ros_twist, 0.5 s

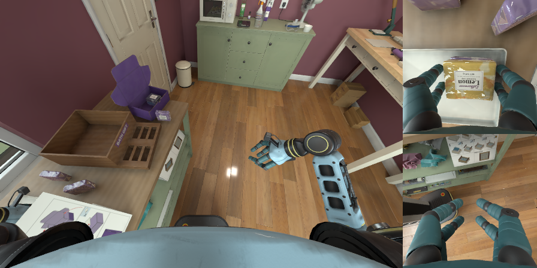R 367 -221 980, 22 48 -85, 91 -42 0, 22, tips 19 -19 131, 19 19 131, -19 19 131, -19 -19 131. L 175 627 865, 18 7 -98, -12 -99 -9, 91, tips 19 54 131, 19 -54 131, -19 -54 131, -19 54 131. Base. Head 0 54. Camera 123 1 1477, 58 0 -81, 0 -100 0

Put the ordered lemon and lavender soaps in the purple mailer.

right_twist: {linear: {x: 0.000, y: 0.000, z: 0.000}, angular: {x: 0.00, y: 0.00, z: 0.00}}
right_gripper: {position: 0.022}
right_thumb: {thumb_x: 0.000, thumb_y: 0.000, thumb_z: 0.000}
right_index: {index_x: 0.000, index_y: 0.000, index_z: 0.000}
right_middle: {middle_x: 0.000, middle_y: 0.000, middle_z: 0.000}
right_ring: {ring_x: 0.000, ring_y: 0.000, ring_z: 0.000}
left_twist: {linear: {x: 0.001, y: 0.001, z: -0.042}, angular: {x: -0.15, y: 0.02, z: 0.00}}
left_gripper: {position: 0.091}
left_thumb: {thumb_x: 0.000, thumb_y: 0.000, thumb_z: 0.000}
left_index: {index_x: 0.000, index_y: 0.000, index_z: 0.000}
left_middle: {middle_x: 0.000, middle_y: 0.000, middle_z: 0.000}
left_ring: {ring_x: 0.000, ring_y: 0.000, ring_z: 0.000}
cmd_vel: {linear: {x: 0.000, y: 0.000}, angular: {z: 0.000}}
head: {pan: 0.00, tilt: 0.00}
